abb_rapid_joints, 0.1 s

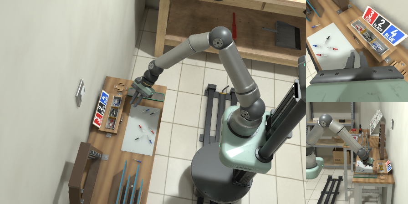R joints 38 40 30 108 46 30 -112, 606 4 62, 38 56 -74, 84 -55 1, 15. Torso joints 505. Camera 445 942 1659, 4 -52 -86, -98 -17 6
MoveAbsJ [37.5,39.6,30.2,107.6,46.1,30.5,-111.7], vmax, fine, tool0;
g_MoveTo 15.1;
Set_torso [505.1];

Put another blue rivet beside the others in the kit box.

MoveAbsJ [46.9,37.1,41.3,121.0,60.8,13.3,-117.7], vmax, fine, tool0;
